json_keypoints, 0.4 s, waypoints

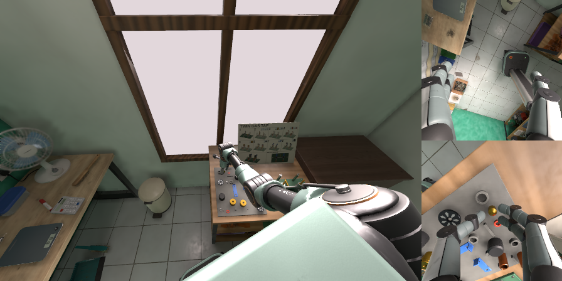R 551 -339 40, 3 -5 -100, 62 -79 6, 21, tips 0 -20 146, 12 18 146, -12 18 147. L 389 453 521, 1 -1 -100, 0 -100 1, 126, tips 0 75 145, 12 -74 147, -12 -74 147. Base. Head -26 46. Camera 126 -34 862, 63 -30 -72, -43 -90 0
{"right": {"points": [547.0, -333.5, 160.3, 538.3, -323.0, 39.3, 563.4, -355.0, 41.6], "thumb": [0.0, -19.6, 145.6], "index": [11.5, 18.4, 146.4], "middle": [-11.5, 17.9, 146.9]}, "left": {"points": [387.8, 454.0, 641.2, 389.4, 380.0, 521.8, 389.4, 526.1, 520.6], "thumb": [0.0, 75.1, 145.4], "index": [11.5, -74.1, 146.5], "middle": [-11.5, -74.1, 146.5]}, "base": [0.0, 0.0, 0.000], "head": [-0.449, 0.801]}

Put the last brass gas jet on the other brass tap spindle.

{"right": {"points": [547.1, -332.6, 144.0, 538.9, -322.5, 23.0, 563.4, -353.8, 25.3], "thumb": [0.0, -19.7, 145.6], "index": [11.5, 18.5, 146.4], "middle": [-11.5, 17.8, 147.0]}, "left": {"points": [388.1, 453.8, 641.0, 390.0, 380.1, 521.4, 389.9, 526.2, 520.6]}, "base": [0.1, 0.4, 0.000]}
